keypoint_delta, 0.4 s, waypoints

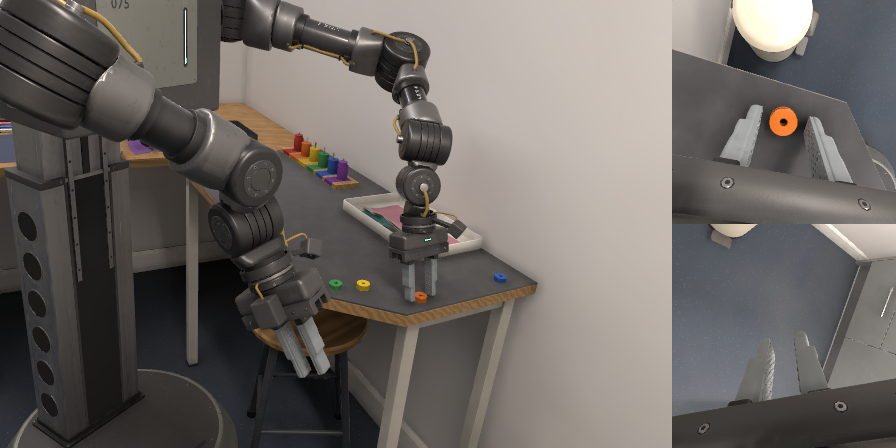R 15 473 623, 48 85 -22, 77 -53 -35, 21. L 218 546 971, 15 97 -22, -83 0 -56, 42. Base. Camera 563, 4 40 92, 100 -10 0

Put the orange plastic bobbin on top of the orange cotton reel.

R500500500499500500499500500 L500502500519500513481500488 B500500500
